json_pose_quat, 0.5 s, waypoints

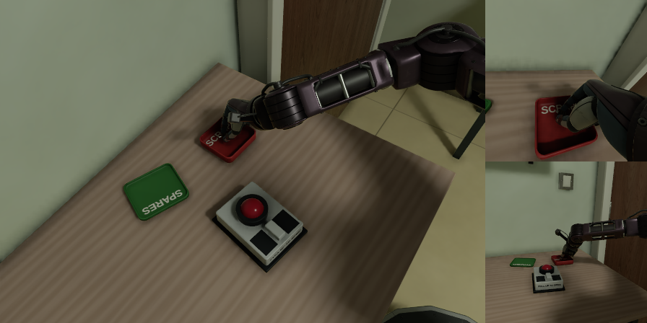R 652 -277 22, 39 26 -89, 55 -84 0, 3, tips 13 28 104, 14 49 105, 5 38 53, -8 36 47, -18 35 43. Base. Camera 430 203 664, 21 -54 -82, -95 -31 -4
{"arm": {"position": [0.652, -0.277, 0.022], "rotation": [0.069, -0.930, -0.278, -0.229], "gripper": 0.003, "thumb": [0.013, 0.028, 0.104], "index": [0.014, 0.049, 0.105], "middle": [0.005, 0.038, 0.053], "ring": [-0.008, 0.036, 0.047], "little": [-0.018, 0.035, 0.043]}, "base": [0.000, 0.000, 0.000]}

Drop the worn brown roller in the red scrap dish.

{"arm": {"position": [0.652, -0.277, 0.021], "rotation": [0.069, -0.930, -0.278, -0.230], "gripper": 0.014, "thumb": [0.013, 0.020, 0.104], "index": [0.012, 0.058, 0.105], "middle": [0.005, 0.036, 0.056], "ring": [-0.008, 0.034, 0.050], "little": [-0.018, 0.034, 0.045]}}
